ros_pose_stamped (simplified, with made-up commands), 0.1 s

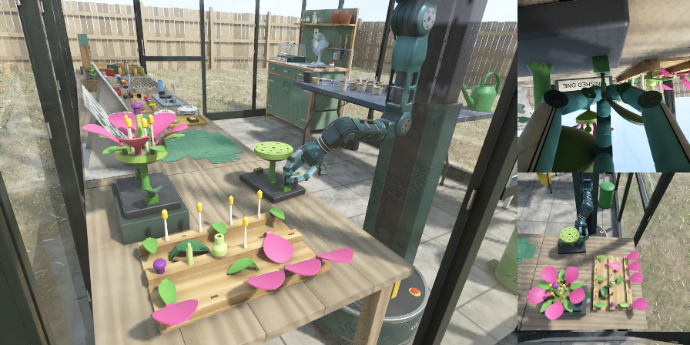R 486 -69 70, 85 -2 -53, 32 81 49, 2, tips 0 -9 151, 9 5 151, -7 4 151. Base. Camera 1112 644 509, -53 -74 -41, -82 56 4
pose: {position: {x: 0.4863, y: -0.0691, z: 0.0703}, orientation: {x: 0.273, y: 0.830, z: 0.143, w: 0.464}}
gripper: {position: 0.0017}
thumb: {thumb_x: 0.0000, thumb_y: -0.0089, thumb_z: 0.1507}
index: {index_x: 0.0090, index_y: 0.0052, index_z: 0.1513}
middle: {middle_x: -0.0072, middle_y: 0.0041, middle_z: 0.1507}
base: {forward: 0.0000, left: 0.0000, turn_left: 0.000}

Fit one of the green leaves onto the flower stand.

pose: {position: {x: 0.4864, y: -0.0691, z: 0.0596}, orientation: {x: 0.273, y: 0.832, z: 0.142, w: 0.461}}
gripper: {position: 0.0166}
thumb: {thumb_x: 0.0020, thumb_y: 0.0115, thumb_z: 0.1373}
index: {index_x: -0.0194, index_y: -0.0178, index_z: 0.1239}
middle: {middle_x: 0.0122, middle_y: -0.0028, middle_z: 0.1393}
base: {forward: 0.0002, left: 0.0000, turn_left: 0.000}
